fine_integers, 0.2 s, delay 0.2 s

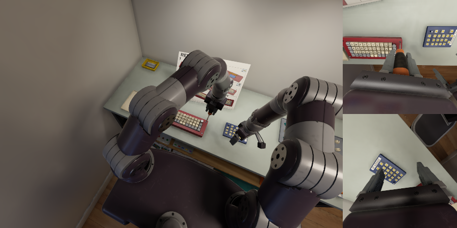R 420 -183 974, -1 0 -100, -78 63 1, 88. L 487 7 1029, -1 0 -100, -17 -98 0, 30. Base. Head 24 60. Camera 3 26 1751, 45 20 -87, 41 -91 0
42050,-18332,97420,13522,-28288,-91,8847,48742,676,102908,-31286,2753,133,3001,0,0,0,4197,10504

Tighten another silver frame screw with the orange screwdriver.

42070,-18345,97409,13519,-28284,-83,8847,48748,679,103256,-31264,2659,24,0,-5,2,0,4193,10504
